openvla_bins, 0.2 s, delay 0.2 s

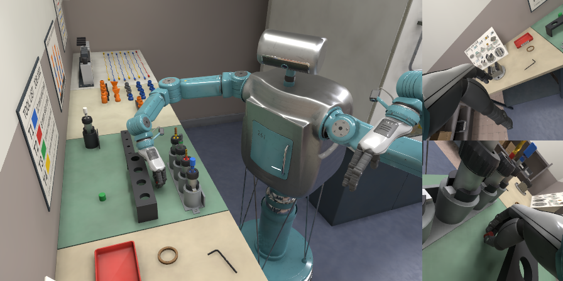R -195 154 1136, -4 85 52, 54 46 -71, 7, tips 16 36 124, 23 58 124, 7 58 125. L 349 76 711, -4 85 52, 77 -31 55, 96, tips 15 12 123, 21 -106 124, 4 -106 125. Base. Camera 1604, 4 -85 -52

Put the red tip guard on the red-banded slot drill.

129 120 123 128 129 128 0 128 128 128 128 128 128 128 128 128 128 128 128 128 128 128 255 128 128 128 128 128 128 128 128 128 128 128 128
